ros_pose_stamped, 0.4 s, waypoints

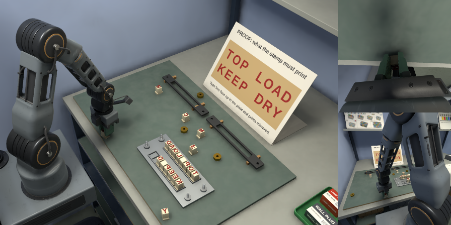R 328 120 42, 0 1 -100, 23 -97 -1, 19. Base. Camera -12 -851 1070, 39 62 -69, 84 -54 0
pose: {position: {x: 0.3279, y: 0.1204, z: 0.0420}, orientation: {x: -0.993, y: -0.114, z: 0.002, w: 0.004}}
gripper: {position: 0.0191}
base: {forward: 0.0000, left: 0.0000, turn_left: 0.000}

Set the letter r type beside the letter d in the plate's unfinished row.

pose: {position: {x: 0.3371, y: 0.0994, z: 0.0797}, orientation: {x: -0.983, y: -0.182, z: 0.002, w: 0.004}}
gripper: {position: 0.0000}
